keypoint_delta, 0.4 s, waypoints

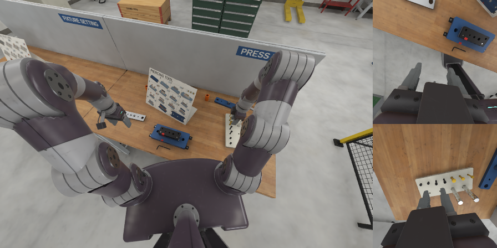R 298 662 409, -1 100 -1, 18 1 98, 29. L -330 549 323, -1 100 1, 99 1 -17, 66. Base. Camera 863, 0 86 50, 100 0 0

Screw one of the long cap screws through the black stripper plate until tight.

R535608533507501502498500504 L500500499 B500500500
